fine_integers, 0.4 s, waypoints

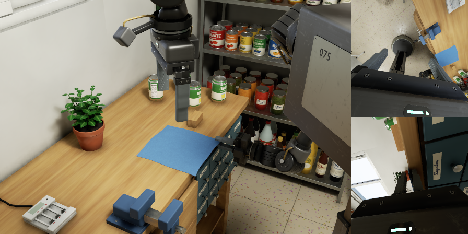R 123 -573 882, 72 -69 0, 0 0 -100, 16. L 453 -56 1392, 0 0 -100, 0 -100 0, 110. Camera 619 530 1723, -24 -82 -52, -96 29 -1
12346,-57290,88154,-7487,17459,-17488,1622,45341,-5591,139212,-31411,2,15,11000

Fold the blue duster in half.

12356,-57288,88171,-7501,17474,-17461,22,45342,-5617,139210,-31413,2,12,11000
